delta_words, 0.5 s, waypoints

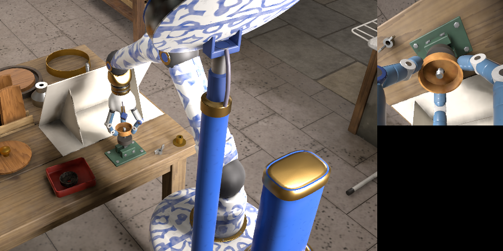R -166 1052 1297, 3 100 0, -94 3 34, 50, tips 0 -32 146, 29 16 146, -29 17 146. Base. Camera 1968, 3 62 78, 100 -4 0

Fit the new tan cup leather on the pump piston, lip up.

R right 1 down 9 near 1 close 15t500514496i482491493m518490494 B500500500
